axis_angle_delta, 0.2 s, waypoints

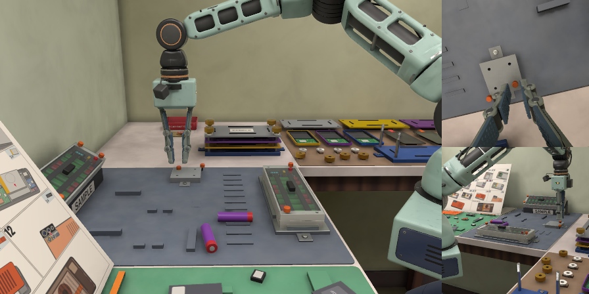R 595 162 875, 0 0 -100, 75 66 0, 20. Base. Camera -9 705 1146, 62 -72 -30, -76 -65 0

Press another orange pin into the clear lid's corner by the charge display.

position: 0.0 0.0 -1.4; rotation: 0.90 -0.43 0.00 0.1
base: 0.0 0.0 0.0
